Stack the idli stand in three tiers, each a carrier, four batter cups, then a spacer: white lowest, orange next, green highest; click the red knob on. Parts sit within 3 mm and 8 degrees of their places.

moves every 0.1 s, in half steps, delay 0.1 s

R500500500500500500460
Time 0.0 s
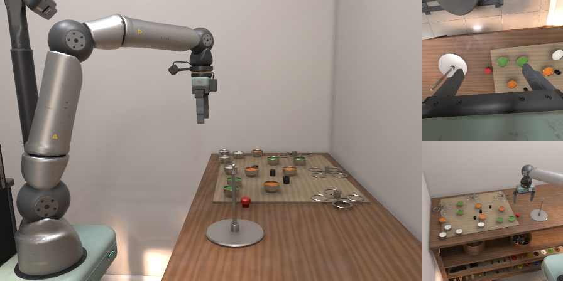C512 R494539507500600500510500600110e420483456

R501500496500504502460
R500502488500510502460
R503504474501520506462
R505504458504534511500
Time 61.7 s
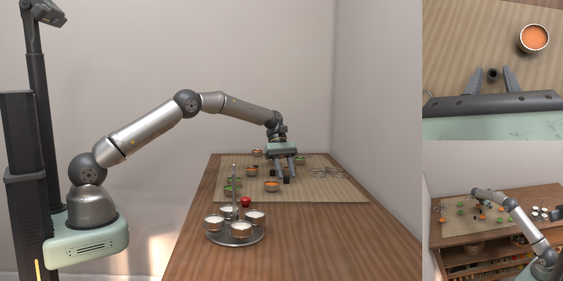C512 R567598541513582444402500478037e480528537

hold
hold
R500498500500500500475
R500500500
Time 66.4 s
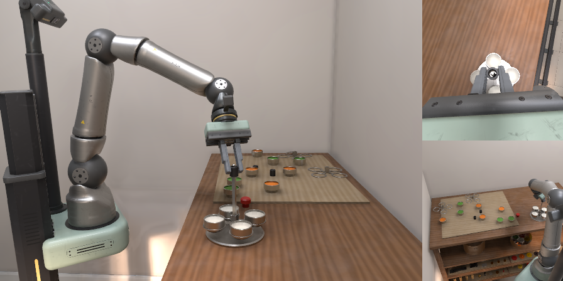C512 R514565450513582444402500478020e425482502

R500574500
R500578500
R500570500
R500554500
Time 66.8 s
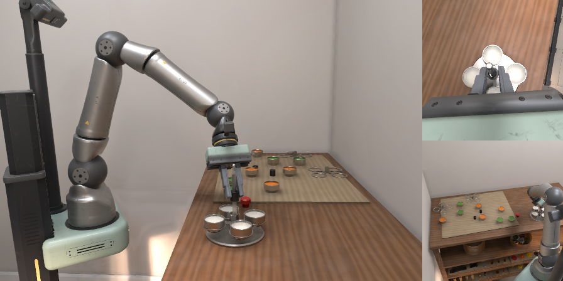C512 R514581450512582444402500478020e432484502

R500536500
R500522500500500500513
R500510500e502500492
hold
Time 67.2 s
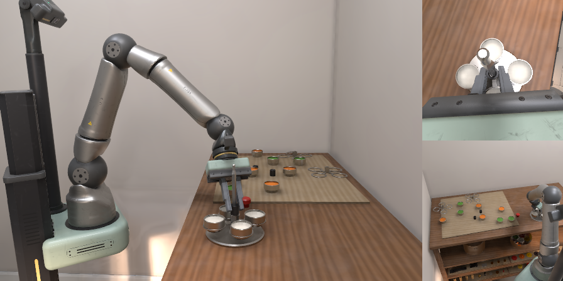C512 R514589450513582444402500478032e437486501

hold
hold
hold
R498492510
R495480522
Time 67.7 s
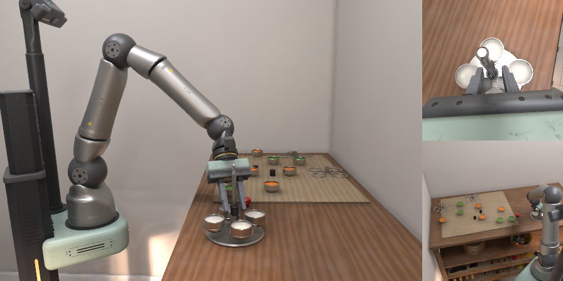C512 R514589450513582444402500478033e437486500

R497468536500498500500
R504464546500496500500
R520476549498492500500
R536490547496486500500
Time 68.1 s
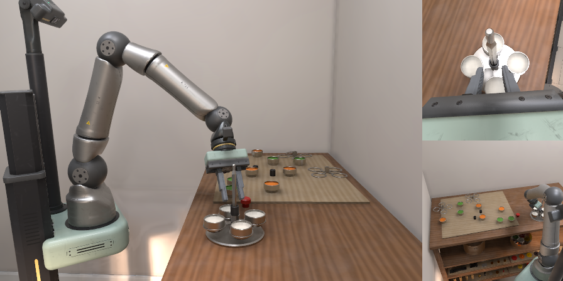C512 R514583458514582444403500477033e432484502

R554500560494480498500
R567502575492476496500
R573502583492474496500
R573502585492472498500
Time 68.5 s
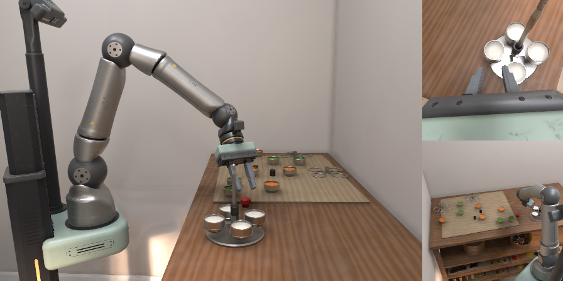C512 R525581471523579443407500463033e436485506

R573504587492472496500
R573504589492472494500
R573502589492472494500
R573502589494472494500
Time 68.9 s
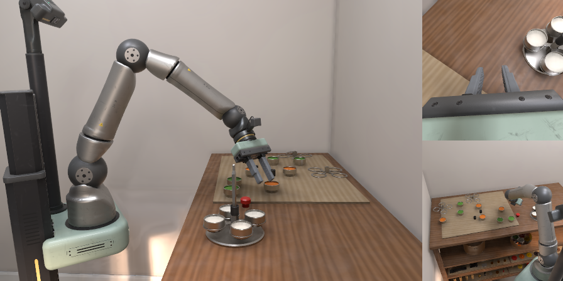C512 R542582491537574444417500444033e445489511

R573504589494472494500
R571502587494472494500
R571502589494472494500
R571502589494472492500
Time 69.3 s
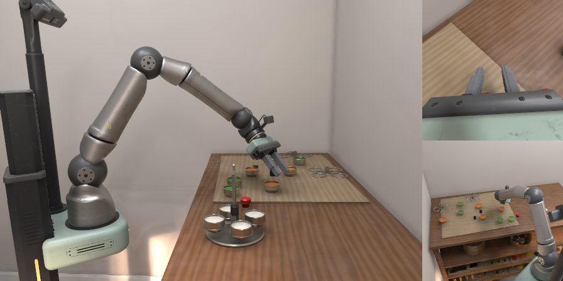C512 R558583511552570450431500428033e453495518

R571504589494472492500
R571504589494470492500
R573502589496470492500
R573502589496472492500
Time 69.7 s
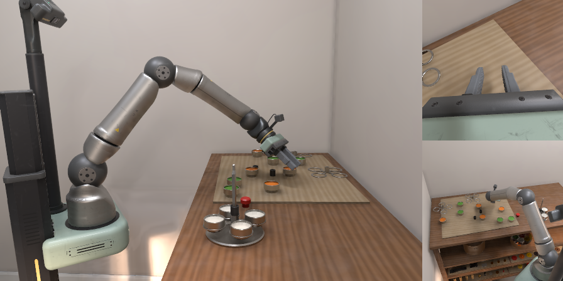C512 R574584531565565460448499414033e462502524

R573502589496472490500
R571502591498472490500
R571502589498472490500
R571502587498472490500
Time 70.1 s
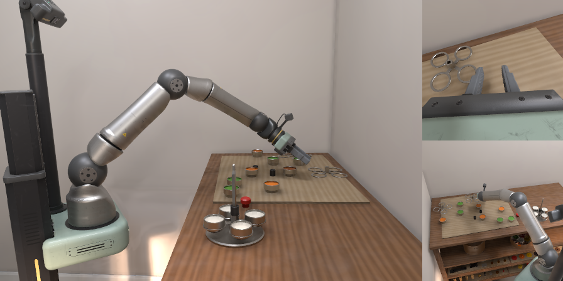C512 R590584551576559474467500405033e471512531

R563502578498474492500
R554502566498478492500
R538500545500484494500
R523500529500490496500
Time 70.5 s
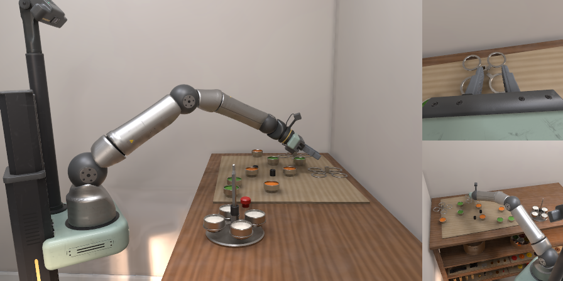C512 R604585568583554488486500401033e479525535

R512498510
hold
hold
hold
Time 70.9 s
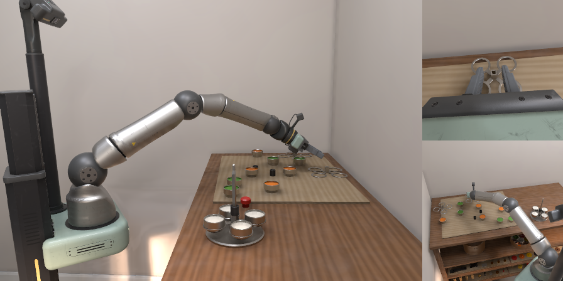C512 R607585572584553492490500400033e481529536

R506506500
R516514499
R530530495500502500500
R536540493500504500500
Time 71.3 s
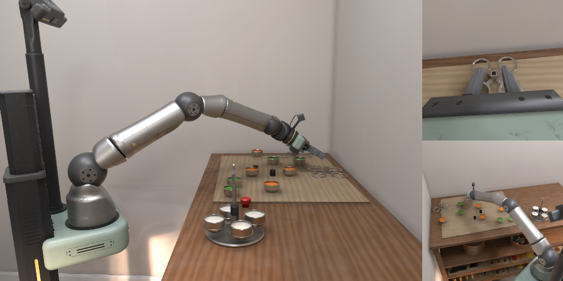C512 R609586572585553492490500400033e482531536

R526544497
R512540498
R504532500
R502522500
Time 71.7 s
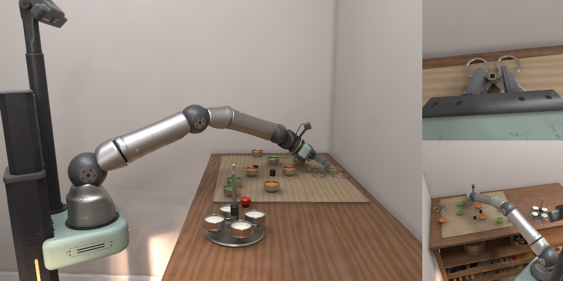C512 R614595571584553490488500401033e486542538

R500510500
hold
hold
R500500500500500500474
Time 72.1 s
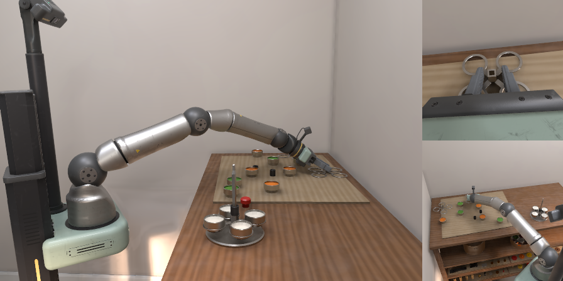C512 R615598571584553490489500401033e487543538

hold
hold
hold
hold
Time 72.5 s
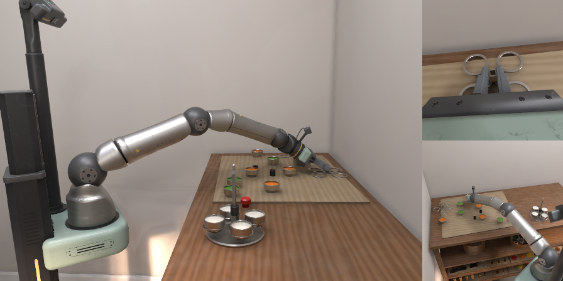C512 R615598571584553490489500401014e487543538

hold
R500488500
R498472498
R490452488500506500500e495472486
R481442475500514500500e487458485
